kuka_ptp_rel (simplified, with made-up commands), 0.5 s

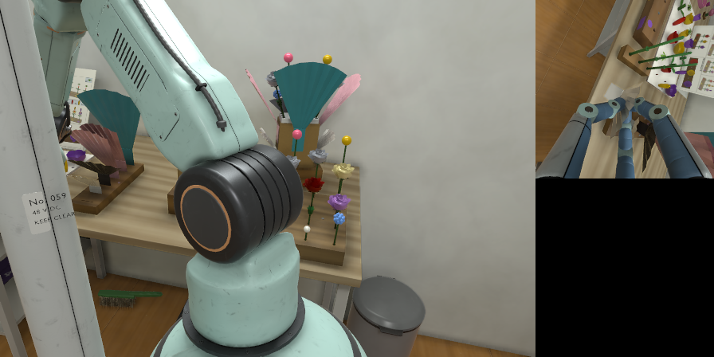R joints -18 36 105 45 -11 14, 604 180 88, 62 10 -78, 59 -71 39, 0, tips 0 -7 146, 4 4 146, -5 4 145. Torso joints 273. Base. Camera -376 212 570, 71 -51 -47, -55 -83 7

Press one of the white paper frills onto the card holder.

PTP_REL {A1 2.48, A2 -1.27, A3 -3.31, A4 -28.62, A5 21.02, A6 37.95}
GRIP(46.0)
